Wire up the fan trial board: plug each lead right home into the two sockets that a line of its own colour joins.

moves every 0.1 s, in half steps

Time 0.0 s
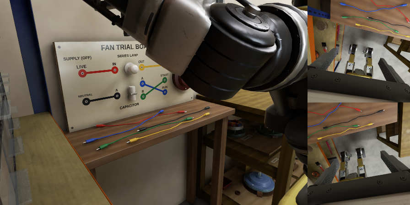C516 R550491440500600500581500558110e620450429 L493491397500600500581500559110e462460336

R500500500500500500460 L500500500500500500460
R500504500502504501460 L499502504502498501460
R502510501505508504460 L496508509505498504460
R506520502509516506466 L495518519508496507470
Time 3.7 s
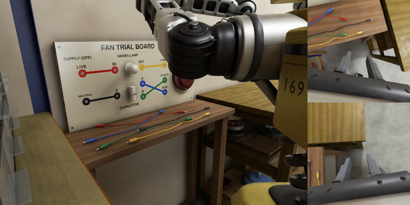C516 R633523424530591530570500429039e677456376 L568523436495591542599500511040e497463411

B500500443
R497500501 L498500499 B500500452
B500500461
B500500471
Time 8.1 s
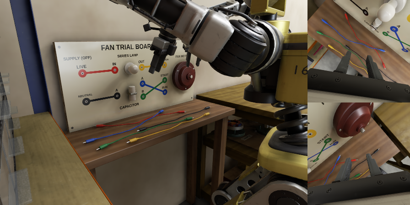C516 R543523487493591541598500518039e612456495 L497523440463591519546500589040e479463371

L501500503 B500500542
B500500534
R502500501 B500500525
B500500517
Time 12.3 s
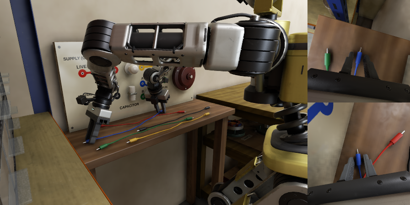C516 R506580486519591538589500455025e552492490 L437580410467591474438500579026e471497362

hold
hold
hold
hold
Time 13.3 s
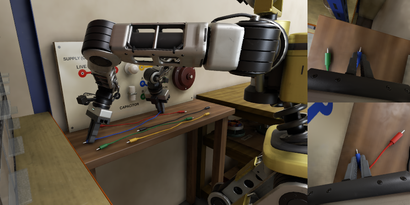C516 R506580486519591537589500455011e552492490 L437580410467591474439500579011e471497362

R499496502502494501500 L501486503499510497500
R502488501501488503500 L503466508498518499500
R507480498501484503500e518488515 L509448514496524499500
R511476500501478503500e525490523 L518438524495530496500
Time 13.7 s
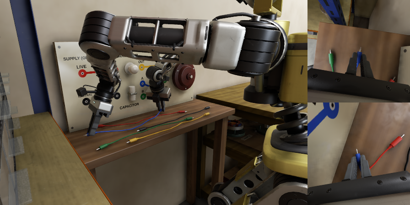C516 R507577486514591540593502464011e554490492 L439572412464591477451503587011e471493360

R513476501501476503500e529488524 L526436532495536496500
R514474501500474504500 L534440539494538498500
R516476502500474504500 L541448544494538500500
R519478505500474504500 L545454550494538500500
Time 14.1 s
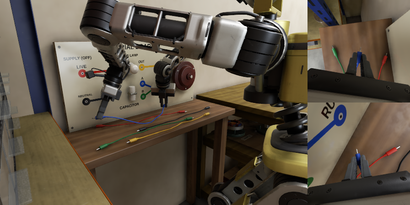C516 R510572487503591542598505482011e560486497 L447560420460590484477507597011e473485361

R521480506501474503500 L545460550494538498500
R521480506501474503500 L549462551494536498500
R523482507500476504500 L550468552494536500500
R523484507499476504500e549494528 L550470554494538500500
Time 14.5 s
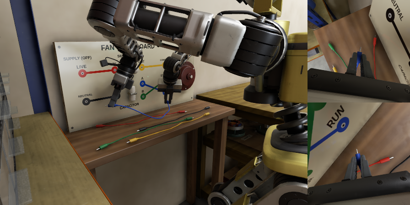C516 R515568488492590542600508501011e569482501 L457552432457590491504512599011e475481367

R522484509499474504500e553506529 L550472554494538500500
R523484511500474504500e557506529 L551474557496538500500
R523486511500474504500 L553476557495538502500
R524486510499474504500e560508523 L553478557495538502500
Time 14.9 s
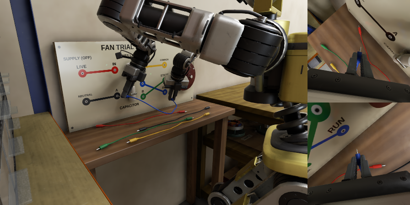C516 R520565490481590539597511521011e581483507 L468547443455589500532516593011e479478374

R523486511499474504500e564516523 L551480557495536502500
R523488513499476504500e564512519 L551482557495536502500
R523488513499474504500e567510516 L552484559495538502500
R522488515499474504500e568516512 L549484560497538503500
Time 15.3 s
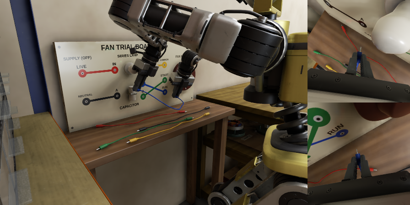C516 R525562493472590533591514539011e595485511 L479543456455589509556520580011e484476383

R519488518499474504500e571524511 L549484560497538503500
R513492520499474504500 L542488557496538505500
R510494519499476504500 L531490551496536505500
R503496514499482502500 L518496537499528504500
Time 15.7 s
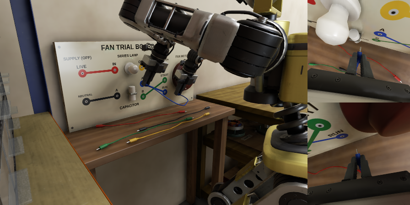C516 R528560497464589527582517554011e609489512 L488541467456588518575525562011e489476390

R499498508499488502500 L506498524499520502500
R496500505500494500500 L500500511
R499500502500498500500 L500500504
hold
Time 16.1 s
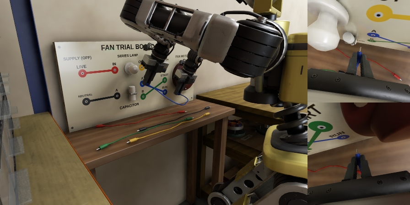C516 R527560498462589525580517558011e611490512 L488541469457588521578525557011e490477391

hold
R486500497 L505504510499500502500
R472498493 L511508521
R465498495 L512510529
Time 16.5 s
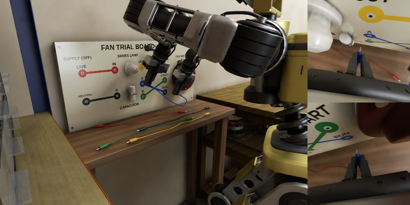C516 R524560497462589525580517558011e608489512 L490542472456587520578526557011e491478393

R467496498 L508510529
R471498502 L502508527
R479500509 L496504522
R484500513 L491500518
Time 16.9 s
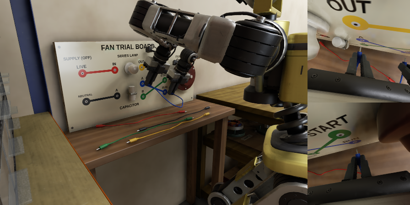C516 R518560498462589525580518558011e602488512 L490543478456587520578526557011e495480398

R488498515 L490500515
R488498515 L490500515
R487500516 L487500516
R486500518 L485500518
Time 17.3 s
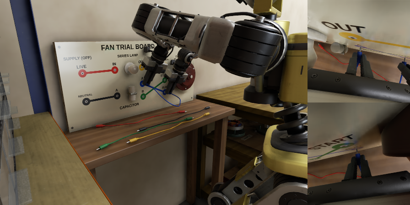C516 R516559501463589525580517558011e601488512 L487543481456587520578526557011e496482400

R488500519 L486500518
R487500516500498500500 L490500513
hold
hold
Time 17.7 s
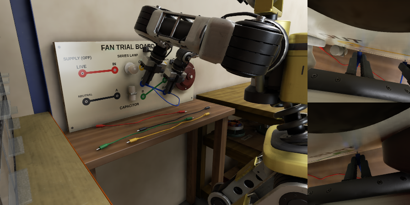C516 R515559503463590524580517558011e600488512 L486543482456588520578526557011e497483402

R489502513501500503500 L489500513
R484502519 L484502519
R482502525503500503500 L479502526505502504500
R478502528507500505500 L476502529507504505500
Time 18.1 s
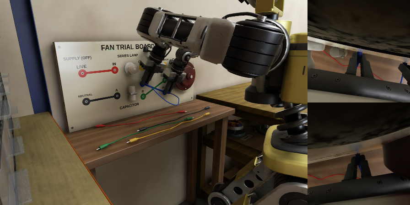C516 R515559503464590524580517558011e600488512 L485543483456588519578527557011e499484403

R478504530508502507500 L478502528509504506500
R476504529508502507500 L476502529510504506500
R478502528501500503500 L475502531507502503500
R479500526496500499500e494488498 L475500531501500498500
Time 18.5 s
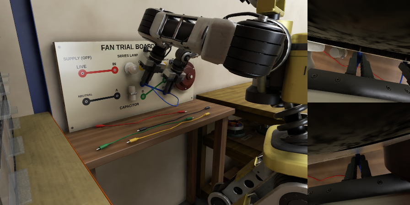C516 R514559504464590524580517557011e599489512 L485543484457588518578527556011e499485404

R479500526499500502500 L478500530504500501500
R480500524504498506500 L479502526512504507500
R487502516 L488500515512504507500
R495500507503498503500 L497500503
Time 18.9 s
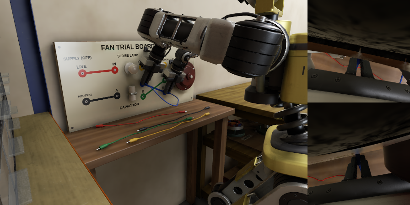C516 R514559504463590524580517558011e599487512 L485543484456588519578527557011e499485404

R496500505 L497500501506502502500
R496500505 L497500501
hold
R496500505499500502500
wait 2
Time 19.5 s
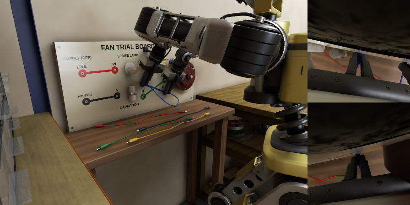C516 R514559504463590524580517558011e600487512 L485543484456588521578526556011e497484402

R496500505502500501515 L497500501499500502515
hold
hold
hold
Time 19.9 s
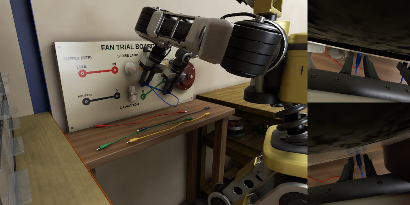C516 R514559504463589525580517557026e599487512 L485543484456587520578527556026e498484402

L503500499
L509494493
R500500500 L517486483
R507494492 L528478472
